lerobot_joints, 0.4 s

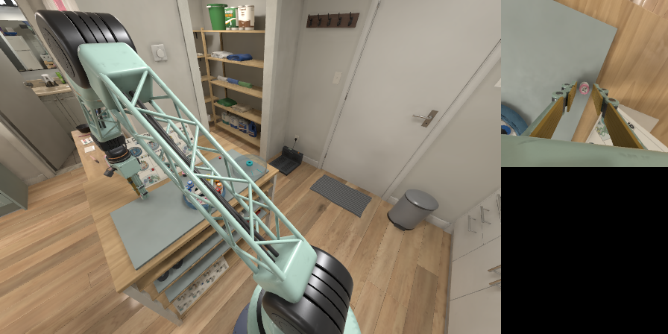R joints -9 51 87 0 42 -94, 899 144 55, 0 0 -100, 97 24 0, 42. Torso joints 166. Base. Camera 41 150 746, 55 -54 -64, -70 -71 0
{"j1.pos": -9.5, "j2.pos": 50.6, "j3.pos": 87.2, "j4.pos": -0.3, "j5.pos": 42.0, "j6.pos": -94.3, "grip.pos": 24, "t1.pos": 165.8, "forward.pos": 0.0, "left.pos": 0.0, "turn_left.pos": 0.0}

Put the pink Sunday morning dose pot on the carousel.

{"j1.pos": -9.5, "j2.pos": 50.7, "j3.pos": 87.1, "j4.pos": -0.3, "j5.pos": 42.1, "j6.pos": -94.3, "grip.pos": 12, "t1.pos": 165.7, "forward.pos": 0.0, "left.pos": -0.1, "turn_left.pos": 0.0}
